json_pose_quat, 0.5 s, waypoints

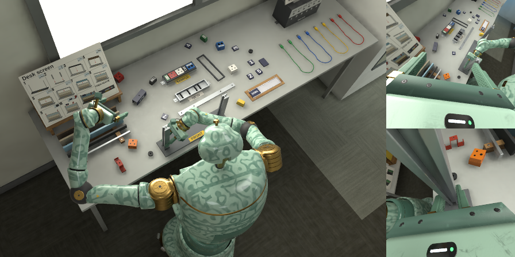R 442 97 824, -18 77 -61, 97 23 0, 26. L 519 309 1172, 45 -65 -61, -82 -57 0, 110. Base. Camera -366 397 2642, 41 -23 -88, -35 -93 8
{"right": {"position": [0.442, 0.097, 0.824], "rotation": [0.345, -0.557, -0.704, -0.275], "gripper": 0.026}, "left": {"position": [0.519, 0.309, 1.172], "rotation": [0.203, 0.797, -0.414, 0.389], "gripper": 0.110}, "base": [0.000, 0.000, 0.000]}

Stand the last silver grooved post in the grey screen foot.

{"right": {"position": [0.441, 0.099, 0.810], "rotation": [0.343, -0.557, -0.705, -0.273], "gripper": 0.015}, "left": {"position": [0.518, 0.309, 1.172]}, "base": [0.000, 0.000, -0.001]}
